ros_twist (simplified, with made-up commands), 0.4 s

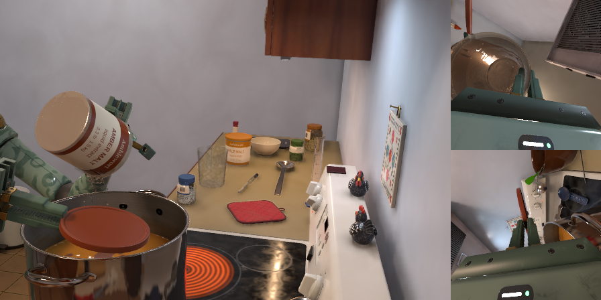R 577 -281 361, 95 19 -26, -25 -4 -97, 9. L 550 -38 457, 31 -84 45, 17 51 84, 8. Base. Camera 914 -835 635, -17 95 -27, 98 19 4

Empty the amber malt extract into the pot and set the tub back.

right_twist: {linear: {x: 0.000, y: 0.000, z: 0.000}, angular: {x: 0.00, y: 0.00, z: 0.00}}
right_gripper: {position: 0.000}
left_twist: {linear: {x: 0.000, y: 0.005, z: 0.002}, angular: {x: -0.04, y: 0.02, z: 0.00}}
left_gripper: {position: 0.000}
cmd_vel: {linear: {x: 0.000, y: 0.000}, angular: {z: 0.000}}
